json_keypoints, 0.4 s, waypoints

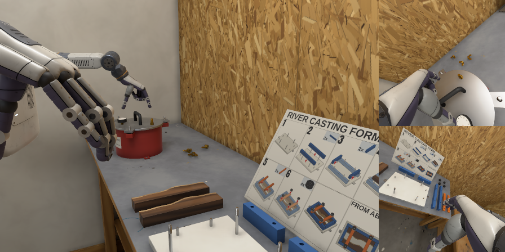R 344 -480 347, 0 0 -100, 100 0 0, 96, tips 15 -12 123, 21 106 124, 4 106 125, -13 107 122, -28 104 102. L 386 545 210, -4 -1 -100, -97 -25 4, 71, tips 15 12 123, 15 -105 124, 6 -43 75, -10 -39 69, -21 -39 63. Camera 457 -822 450, 11 96 -24, 99 -12 -2
{"right": {"points": [343.7, -480.4, 467.5, 285.7, -480.4, 347.5, 401.7, -480.4, 347.5], "thumb": [14.9, -12.0, 123.1], "index": [21.1, 105.7, 124.2], "middle": [3.9, 106.3, 125.3], "ring": [-12.5, 106.7, 121.6], "little": [-28.1, 104.4, 102.2]}, "left": {"points": [391.6, 545.8, 329.7, 342.4, 533.6, 211.8, 430.5, 556.2, 207.8], "thumb": [14.5, 11.7, 123.1], "index": [15.2, -105.4, 123.6], "middle": [5.9, -43.2, 74.9], "ring": [-9.9, -39.3, 68.8], "little": [-21.2, -38.6, 62.9]}}

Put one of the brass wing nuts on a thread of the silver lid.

{"right": {"points": [343.5, -480.6, 467.5, 285.5, -480.6, 347.5, 401.5, -480.6, 347.5]}, "left": {"points": [399.6, 537.8, 331.7, 358.1, 531.9, 213.5, 428.9, 548.9, 210.2], "thumb": [15.5, 0.8, 124.1], "index": [15.2, -87.4, 125.6], "middle": [5.9, -43.3, 74.5], "ring": [-9.9, -39.7, 66.5], "little": [-21.1, -38.6, 60.1]}}
